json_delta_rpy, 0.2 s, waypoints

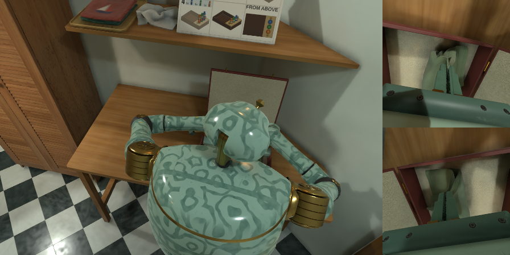R 479 -134 148, 30 3 -95, -94 -15 -30, 4. L 455 111 148, 28 2 -96, 96 7 29, 4. Base. Camera -363 -33 1184, 64 19 -75, 30 -95 1

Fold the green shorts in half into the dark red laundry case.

{"right": {"position": {"x": -15.8, "y": -1.1, "z": -13.5}, "rotation": {"roll": -0.1, "pitch": 0.0, "yaw": 0.0}, "grip": 0.00}, "left": {"position": {"x": -15.8, "y": -1.1, "z": -14.4}, "rotation": {"roll": 0.1, "pitch": 0.0, "yaw": 0.1}, "grip": 0.00}, "base": {"forward": 0.0, "left": -0.2, "turn_left": 0.0}}
